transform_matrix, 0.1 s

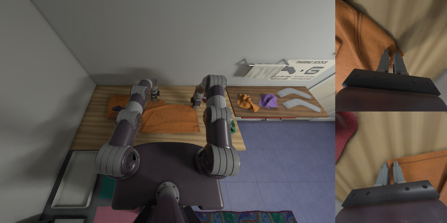R 540 -228 814, 0 -1 -100, -100 0 0, 16. L 608 121 815, 0 -1 -100, 100 1 0, 17. Base. Head 0 60. Camera 9 16 1649, 50 -1 -87, 0 -100 1
right matrix: -0.003 -1.000 0.001 0.540 -1.000 0.003 -0.013 -0.228 0.013 -0.001 -1.000 0.814; gripper: 0.016
left matrix: -0.011 1.000 -0.003 0.608 1.000 0.011 -0.014 0.121 -0.014 -0.003 -1.000 0.815; gripper: 0.017
base: 0.000 0.000 0.000
head: 0.000 1.049

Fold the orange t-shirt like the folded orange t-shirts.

right matrix: -0.003 -1.000 0.000 0.536 -1.000 0.003 -0.013 -0.228 0.013 0.000 -1.000 0.811; gripper: 0.010
left matrix: -0.011 1.000 -0.003 0.604 1.000 0.011 -0.015 0.121 -0.015 -0.003 -1.000 0.812; gripper: 0.010
